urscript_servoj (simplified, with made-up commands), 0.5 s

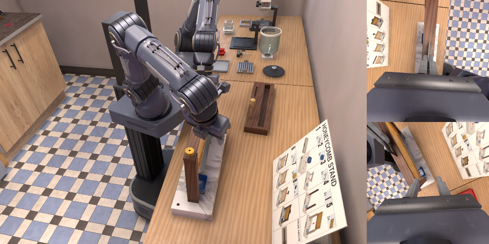R joints 14 20 -14 70 6 92 72, 452 -387 386, -1 37 -93, 99 -13 -6, 45. L joints -47 40 15 89 -18 46 -6, 336 -230 338, 10 -40 -91, -96 -26 1, 3. Torso joints 577. Base. Camera 696 -937 981, -39 64 -66, 88 47 -6
right: servoj([0.2377, 0.3463, -0.2365, 1.2168, 0.1036, 1.6071, 1.2503])
right: rq_move(150)
left: servoj([-0.8151, 0.7068, 0.2650, 1.5531, -0.3101, 0.8095, -0.1086])
left: rq_move(248)
set_torso([0.577])
set_base([0.000, 0.000, 0.0000])

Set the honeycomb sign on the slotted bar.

right: servoj([0.2384, 0.3473, -0.2366, 1.2153, 0.1041, 1.6081, 1.2496])
left: servoj([-0.8287, 0.7291, 0.2599, 1.5159, -0.3120, 0.8540, -0.1052])
left: rq_move(204)
set_base([0.000, 0.000, 0.0001])
